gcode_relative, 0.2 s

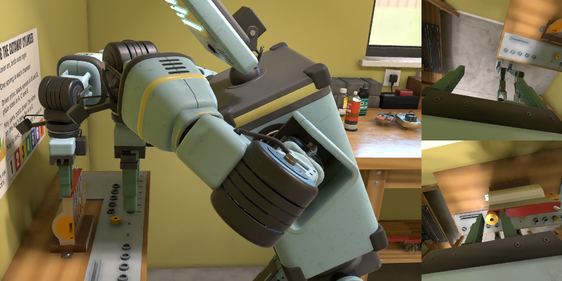R 506 82 160, 1 1 -100, 7 -100 -1, 33. L 352 307 267, 1 0 -100, 0 -100 0, 110. Base. Camera 310 1020 608, -12 -93 -34, -99 11 4

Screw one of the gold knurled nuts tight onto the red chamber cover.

T1 G91 G1 X0.2 Y-0.3 Z0.1 A-0.5 B-0.1 C25.0 S33.3
